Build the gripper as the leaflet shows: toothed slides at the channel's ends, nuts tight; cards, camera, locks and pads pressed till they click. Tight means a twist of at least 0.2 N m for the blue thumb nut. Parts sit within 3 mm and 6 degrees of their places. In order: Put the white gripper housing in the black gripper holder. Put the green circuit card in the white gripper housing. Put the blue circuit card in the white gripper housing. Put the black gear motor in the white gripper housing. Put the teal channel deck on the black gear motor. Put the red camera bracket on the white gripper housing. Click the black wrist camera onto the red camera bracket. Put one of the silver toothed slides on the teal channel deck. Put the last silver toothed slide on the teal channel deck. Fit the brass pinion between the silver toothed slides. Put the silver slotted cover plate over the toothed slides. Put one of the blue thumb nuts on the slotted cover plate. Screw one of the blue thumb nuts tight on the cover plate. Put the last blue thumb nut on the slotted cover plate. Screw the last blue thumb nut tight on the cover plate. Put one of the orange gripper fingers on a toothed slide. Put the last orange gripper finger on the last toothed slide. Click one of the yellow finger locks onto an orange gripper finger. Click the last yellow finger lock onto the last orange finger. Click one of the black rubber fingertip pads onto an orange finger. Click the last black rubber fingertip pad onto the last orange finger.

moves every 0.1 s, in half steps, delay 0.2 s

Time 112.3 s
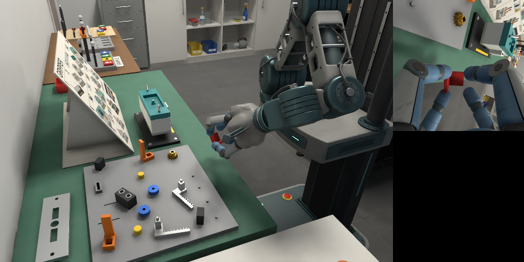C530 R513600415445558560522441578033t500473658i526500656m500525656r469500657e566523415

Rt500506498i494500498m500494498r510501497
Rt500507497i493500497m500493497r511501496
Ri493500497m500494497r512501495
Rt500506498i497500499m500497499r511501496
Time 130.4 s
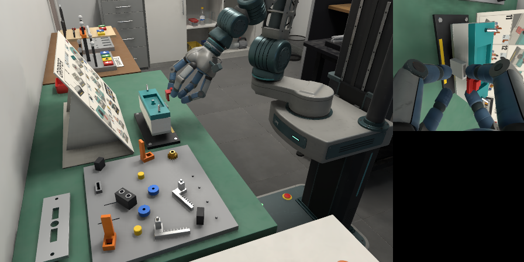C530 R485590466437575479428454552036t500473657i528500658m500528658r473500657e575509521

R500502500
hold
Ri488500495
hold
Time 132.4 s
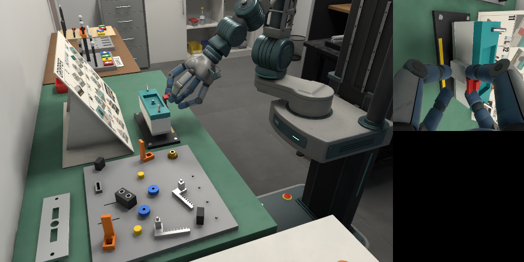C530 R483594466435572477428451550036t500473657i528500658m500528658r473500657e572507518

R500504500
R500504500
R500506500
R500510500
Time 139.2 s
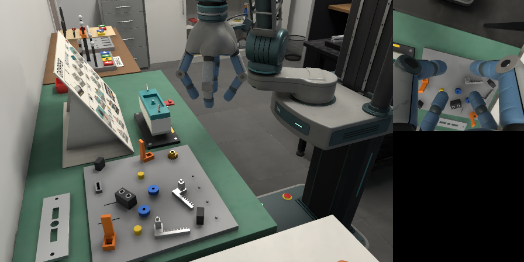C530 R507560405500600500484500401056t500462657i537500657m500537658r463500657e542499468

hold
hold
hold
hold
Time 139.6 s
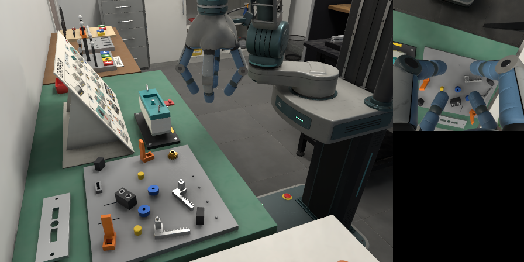C530 R507559405501600500484500401056t500462657i537500657m500537658r463500657e542496468

R500498500
B504500500
B515500500
B530500500
B543500500
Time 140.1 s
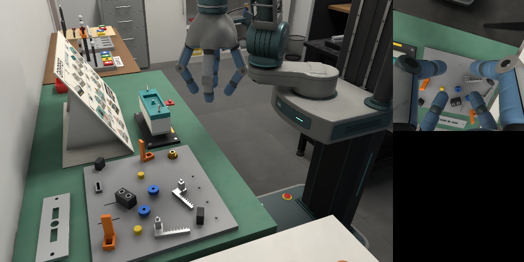C530 R507559405500600500484500401056t500462657i537500657m500537658r463500657e540496467

B553500500
B558500500
B558500500
B554500500
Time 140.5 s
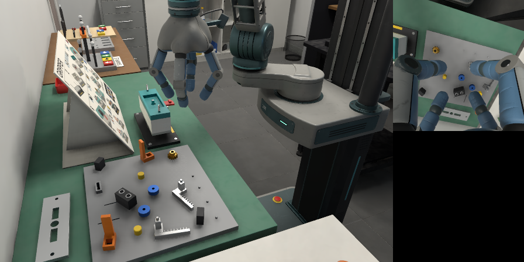C530 R491559399500600500484500401056t500462657i537500657m500537658r463500657e525496462

B547500500
B535500500
B521500500
hold
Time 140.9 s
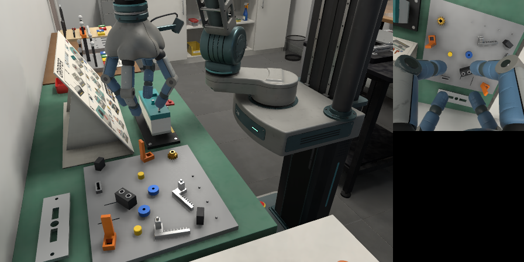C530 R467559390501600500484500401056t500462657i537500657m500537658r463500657e500496452

hold
hold
hold
R495526491500490500500t500503500i498500500m500498500r502500500
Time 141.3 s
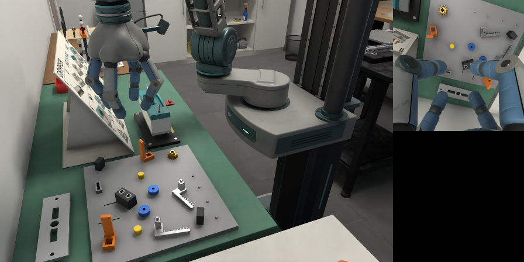C530 R464559389501600500484500401056t500462657i537500657m500537658r463500657e499496452

R493554481500480500500t500504499i494500499m500493498r506500499
R489586470500474500500t500502500i498500500m500498500r502500500
R487606464500474500500t500506499i492500498m500491498r509500498
R487616462499474503500t500499501i502500501m500502501r499500501
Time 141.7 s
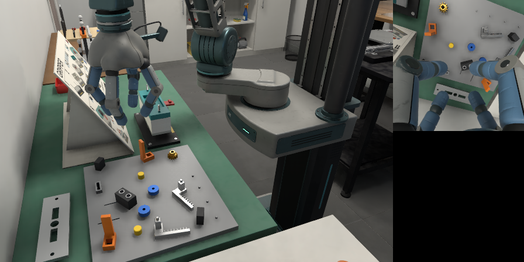C530 R463566386501600500493500400049t500465657i534500657m500534657r466500657e497498448

R486614460499476503500r498500501
R489602463498482501500m500504501
R491586469498488501500t500499500
R493562479
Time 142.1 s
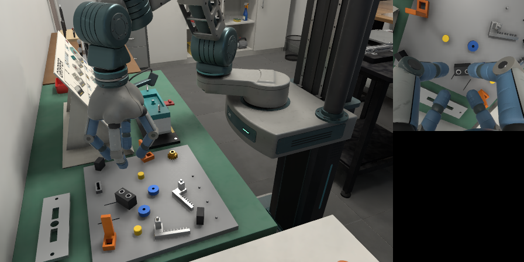C530 R460590378500600501511501401049t500465658i534500657m500534657r467500657e492506438

R495542487
R497522492
hold
hold
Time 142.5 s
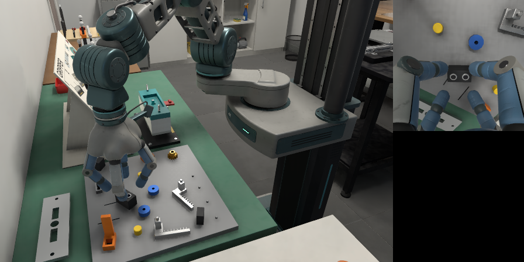C530 R459602374500600500515500401050t500465658i535500658m500535657r466500658e490510433

hold
hold
R500510500500502500500e499512503
R502518499e497514497
R503522501
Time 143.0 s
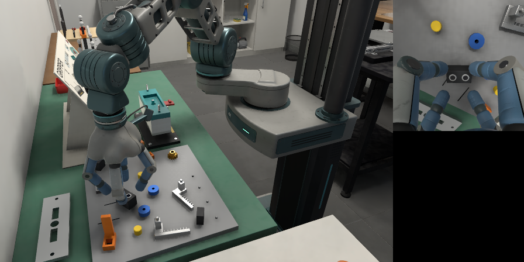C530 R459602374500600500515500401050t500465658i535500658m500535657r466500658e490510433

R502518499t500506500i494500500m500494500r506500500
R500512500t500512500i488500500m500488500r512500500
Rt500512500i488500500m500488500r512500500
R500504500t500503498i495500498m500496498r505500498
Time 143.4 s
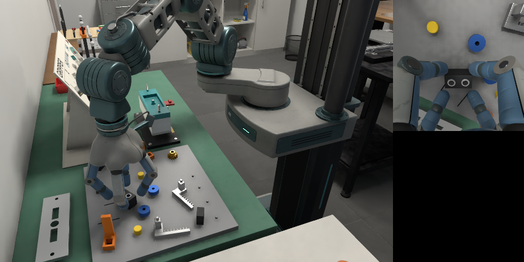C530 R459607374500600500514500401044t500468658i532500658m500532658r468500658e490512432

Rt500505496i490500495m500490495r511500494
Rt500510494i483500491m500484491r517500491
Rm500484492r517500492
hold
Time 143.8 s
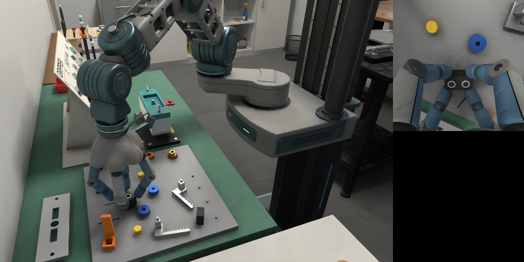C530 R459607374500600500514500401036t500472657i528500658m500527657r472500658e490512432

hold
R500494500
R500486500
R500474500
R500464506
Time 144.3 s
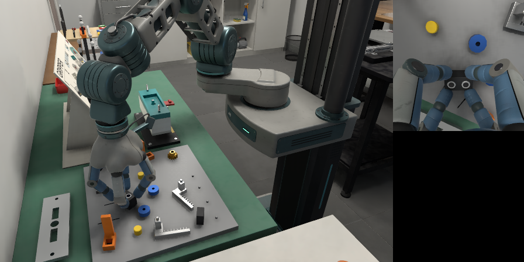C530 R459607374500600500514500401034t500473656i527500657m500526656r473500657e490512432

R506450530
R512436557500502500500
R517420579500506500500
R518414589500510500500
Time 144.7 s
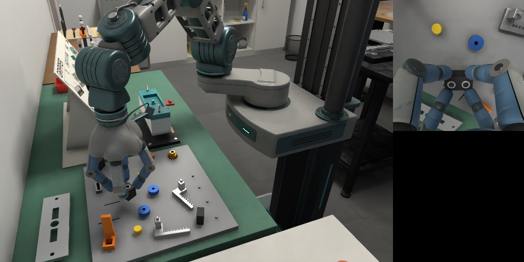C530 R459600376500600500514500401034t500473656i527500657m500526656r473500657e491508436

R520414595500516500500
R522422600500520500500
R523446608500524500500
R524470619502528499500
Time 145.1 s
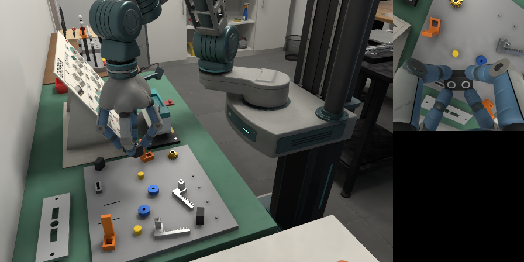C530 R463583394499600499507499400034t500473656i527500657m500526656r473500657e499498455

R525488625502530499500
R527496626500530500500
R528500628500530500500
R528502628500530500500
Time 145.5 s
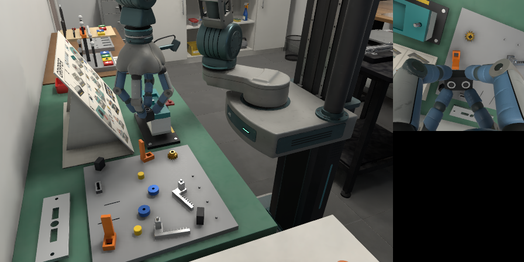C530 R469575421498600498485498401034t500473656i527500657m500526656r473500657e512490482

R526512624500528500500
R524522619500524500500
R520536601502518499500
R518544581502512499500
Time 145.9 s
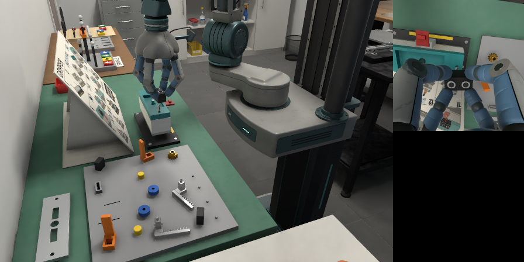C530 R475577447496600498465497406034t500473656i527500657m500526656r474500657e527489500

R511540556502506499500
R506528536
R504514518
R502504506
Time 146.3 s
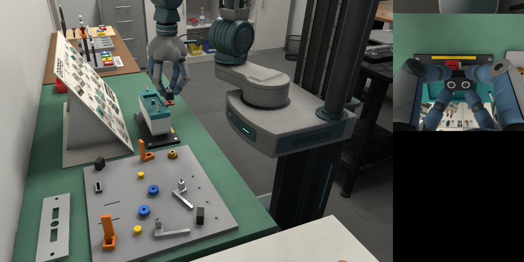C530 R478585463496600498458497409034t500473656i527500657m500526656r474500657e532489504

hold
hold
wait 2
R500504500500502500500
R498508501501504502500
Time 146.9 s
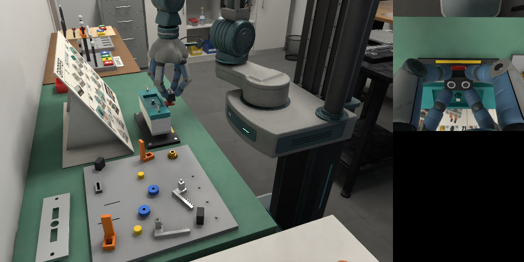C530 R478586464496600499458497409034t500473656i527500657m500526656r474500657e532489504

R498510501
R500510500500502500500
R502510499
R500510500
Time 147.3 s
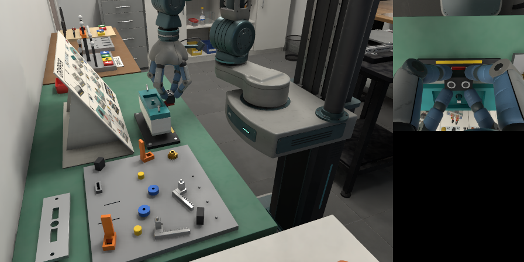C530 R478588464496600499456497410034t500473656i527500657m500526656r474500657e532489503

R500510500i484499493m499485494r516499493
R500508500i484499493m499485494r516499493
R500508500i484499493r516499493
Rt500508497i484499493r516499493
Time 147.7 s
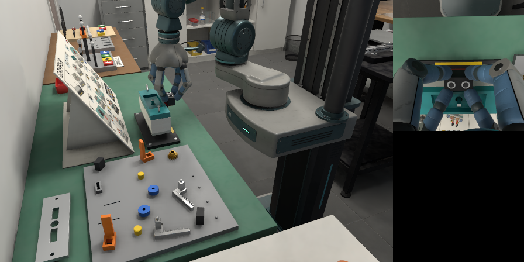C530 R478589464496600499456497410034t500473656i527500657m500526656r474500657e531489503

Ri484499493r516499493
Ri484499493m499486494r516499493
Ri484499493m499486494r516499493
R500500500i484499493m499486494r516499493
Ri484499493m499486494r516499493
Ri484499493m499485494r516499493
Ri484499493m499485494r516499493
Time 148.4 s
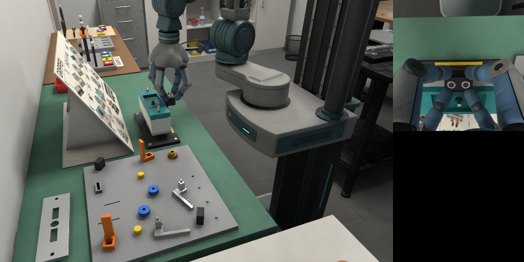C530 R478589464496600499456497410034t500473656i527500657m500526656r474500657e531489503

R500500500i484499493m499485494r516499493
Ri484499493m499485494r516499493
Ri484499493m499485494r516499493
Ri484498492m499485493r516498492
Rt500506498i489499495m499490496r512499495
Rt500502500i497500499m500497499r503500499
Rt500499500i501500500m500501500r499500500
Rt500497500i503500500m500503500r497500500
Rt500495500i506500500m500506500r494500500
Rt500491500i508500500m500509500r491500500
Ri507500500r492500500
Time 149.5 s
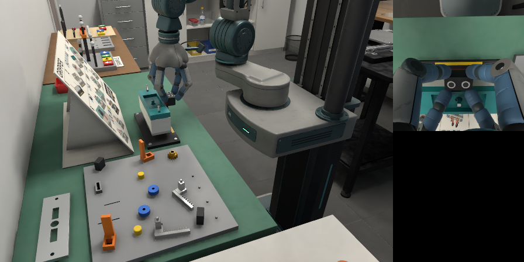C530 R478589464496600499456497410041t500470657i530500657m500530657r470500657e531489503

Rt500496501m500504501r496500501
Rt500500501i501500501
R498496501
R498492501
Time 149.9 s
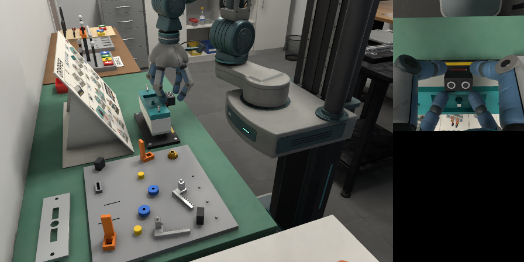C530 R478589464496600499456497410054t500463657i537500657m500536657r463500657e531489503

R498480501
R499470490t500508500i492500500m500493500r508500500
R501462460502504499500t500512500i487500500m500488500r513500500
R501460423502510499500t500513500i487500500m500488500r513500500
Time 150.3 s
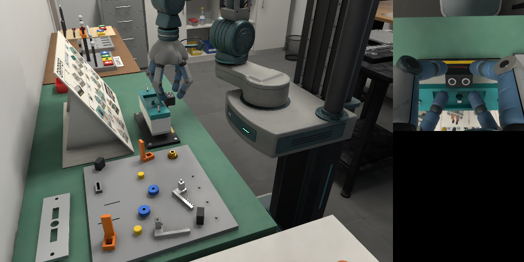C530 R478585464496600499456497410050t500466658i535500658m500535658r465500658e533489504

R501466394500520500500t500506500i494500500m500494500r506500500
R503476382499526498500t500504500i495500500m500494500r505500500
R501488377499532498500t500503499i495500498m500495498r505500498
R501494375499534498500t500508497i488500495m500489496r512500495
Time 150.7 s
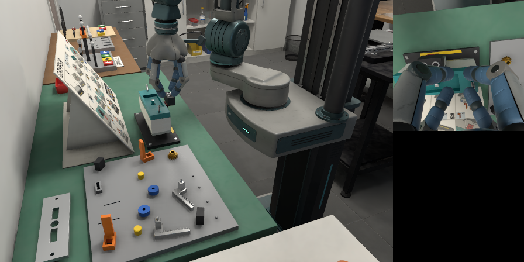C530 R478578444496600500445498417028t500477658i523500658m500524658r476500658e524489497

R503498374499538498500t500501500i499500500m500499500r501500500
R503500374497540499500t500498501
R501506375497540499500i505500502
R501510377497540499500
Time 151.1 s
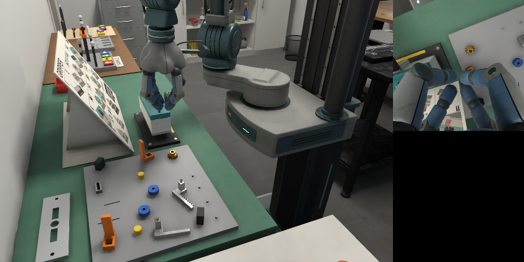C530 R479577418498600501424499434020t500481657i518500657m500519657r481500657e512490478

R501518377497540499500
R502528379497538499500e470530396
R501540383497536499500e473540397
R501548387497534499500e476538396
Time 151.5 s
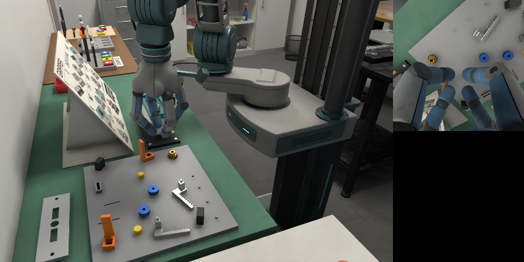C530 R479580395499600501410500456023t500479658i521500657m500521657r479500658e506492461

R502554389496530501500e482542400
R500558392496526501500e485544402
R500554409496516501500
R501546423498508501500
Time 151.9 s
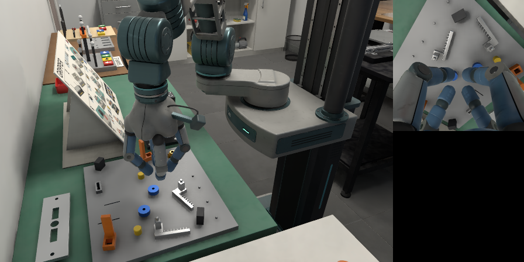C530 R479592368500600501402500480023t500479658i521500657m500521657r479500658e500504433

R499534443498502501500
R498522463
R499510484
hold
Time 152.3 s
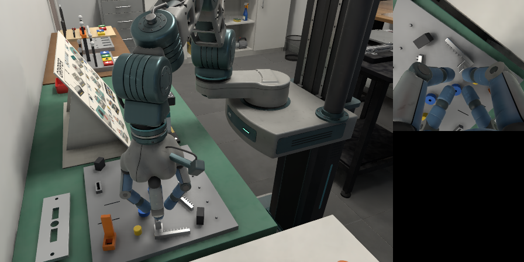C530 R479599355500600501401500483023t500479658i521500657m500521657r479500658e498510420

hold
hold
R498502501
R497514499500498500500
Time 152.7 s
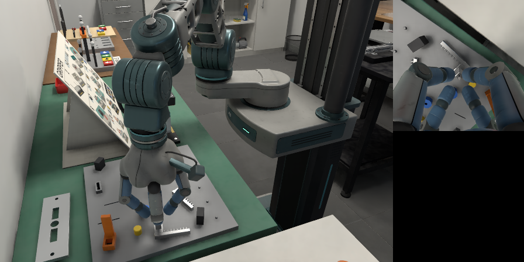C530 R479600355500600500401500483023t500479658i521500657m500521657r479500658e498510420

R497526499
R499532498500498500500
R500528500t500505500i495500500m500496500r505500500
R500518500
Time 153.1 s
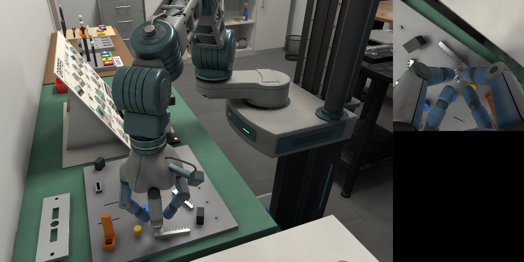C530 R479604354500600500402500482023t500479658i521500657m500521657r479500658e498512418

R500508500t500505500i495500500m500495500r505500500
R500504500t500505500i495500500m500495500r505500500
R500504500t500505500i495500500m500495500r505500500
Rt500501500i495500500m500495500r506500500
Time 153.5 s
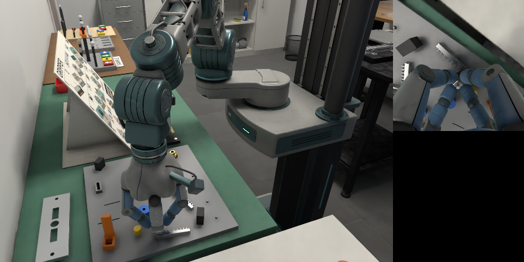C530 R479607354500600500402500482012t500485658i515500657m500516657r485500658e498513418

Rt500504498i495500498m500495498r506500497
Rt500512493i483500490m500483490r518500489
Rt500520488i472500481m500473481r529500480
Rt500522486i469500477m500470478r532500477
R500496500t500521487i470500478m500471479r531500478
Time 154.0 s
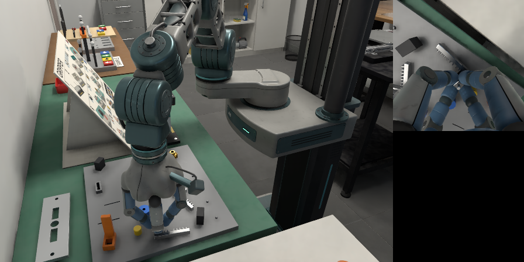C530 R479607354500600500402500482006t500487657i513500657m500513657r487500658e498513418

R500488500
R500478500
R500470500
R499458515
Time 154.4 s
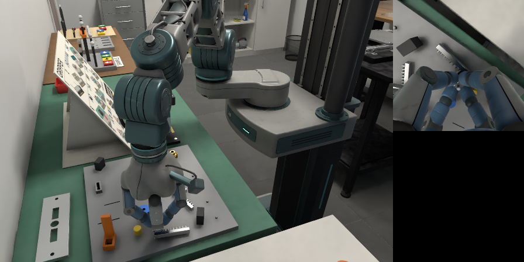C530 R479605354500600500402500482005t500488657i512500657m500512657r488500657e498512418

R496444542
R492432568500494500500
R491426584500484500500
R491426590500470500500
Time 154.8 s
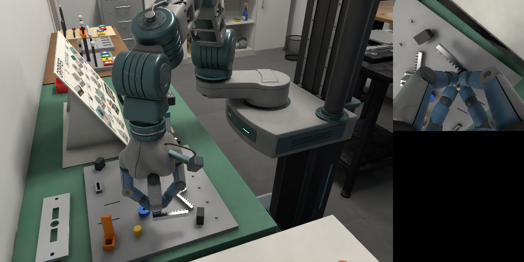C530 R478596360500600500402500482005t500488657i512500657m500512657r488500657e499508423

R489430597502454499500
R488440604502440499500
R487452608502432499500
R488466612502428499500
